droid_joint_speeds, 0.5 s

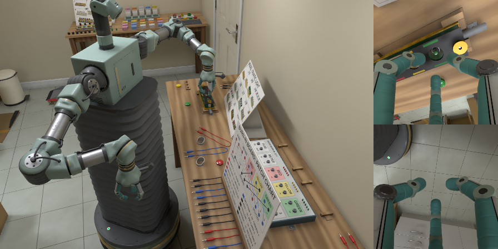R joints 15 74 -29 131 106 -112 157, 302 -383 108, -2 -2 -100, 29 -96 2, 35, tips 0 -25 147, 22 13 147, -22 13 147. L joints 81 88 -104 114 -124 82 -50, 325 487 103, 0 0 -100, 58 -82 0, 37, tips 0 27 147, 23 -13 147, -23 -13 146. Torso joints 433. Base. Camera 838 -1031 1016, -33 74 -58, 93 37 -4

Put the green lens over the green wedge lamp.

[-0.01, 0.00, 0.00, 0.00, 0.00, 0.01, 0.00, 0.75, 0.000, 0.000, 0.000, 0.000, 0.000, 0.000, 0.000, 0.000, 0.000, 0.07, -0.15, -0.14, 0.01, -0.03, -0.05, 0.66, 0.74, 0.000, 0.000, 0.000, 0.000, 0.000, 0.000, 0.000, 0.000, 0.000, 0.000, 0.000, 0.000, 0.000]
